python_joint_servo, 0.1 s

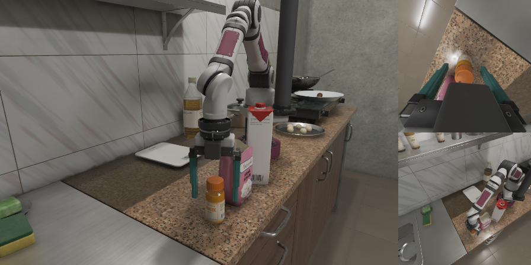R joints -58 48 81 -16 59 -29, 253 406 869, 0 0 -100, 94 -33 0, 80. Camera 361 928 1168, -14 -95 -28, -99 15 -2
arm.servo_j([-1.013, 0.843, 1.418, -0.275, 1.030, -0.499])
arm.gripper.move(0.080)

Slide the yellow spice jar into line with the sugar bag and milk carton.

arm.servo_j([-1.011, 0.769, 1.388, -0.315, 1.159, -0.541])
